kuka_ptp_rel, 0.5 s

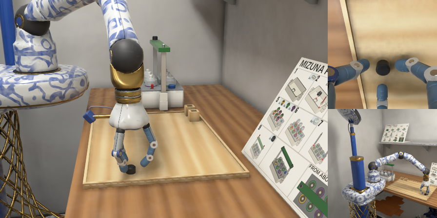R joints 41 66 -34 71 40 53 -139, 352 -502 38, 1 -2 -100, 55 84 -1, 44, tips 0 -30 147, 26 15 146, -26 15 147. Torso joints 587. Base. Camera 315 -1283 394, 14 95 -28, 99 -15 0

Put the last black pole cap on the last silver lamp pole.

PTP_REL {A1 0.31, A2 0.88, A3 0.53, A4 -0.27, A5 0.15, A6 -0.79, A7 -0.07}
GRIP(43.8)
SET_thumb({thumb_x 0.0, thumb_y 1.6, thumb_z 0.0})
SET_middle({middle_x 1.0, middle_y -0.5, middle_z 0.0})
